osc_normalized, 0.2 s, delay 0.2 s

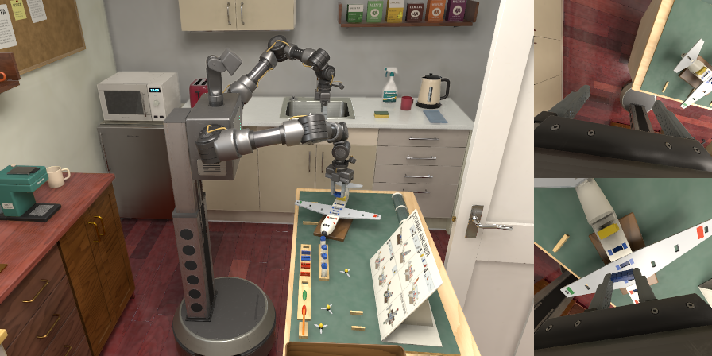R 569 -68 163, -1 0 -100, 85 -52 -1, 36. L 524 355 383, 0 0 -100, 0 -100 0, 110. Base. Camera 376 -1685 1080, -6 88 -46, 100 6 -2

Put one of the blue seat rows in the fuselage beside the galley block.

[0.005, 0.015, -0.086, -0.002, -0.010, 0.028, 0.46, 0.000, 0.000, 0.000, 0.000, 0.000, 0.000, -1.00, 0.000, 0.000, 0.000]
